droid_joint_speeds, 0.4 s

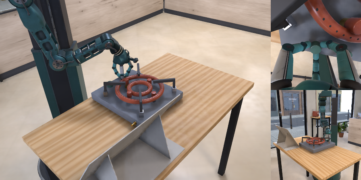R joints -103 7 105 13 -74 162, -37 384 68, -1 0 -100, 54 -84 0, 31, tips 0 -25 151, 20 12 151, -21 12 151. Torso joints 751. Base. Camera 1169 526 809, -82 -5 -57, -3 100 -5

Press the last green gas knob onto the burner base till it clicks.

[0.00, 0.05, 0.22, -0.02, -0.26, 0.07, 0.58, 0.000, -0.045, 0.005, 0.041, 0.023, 0.005, -0.047, 0.027, 0.003, 0.000, 0.000, 0.000, 0.000]
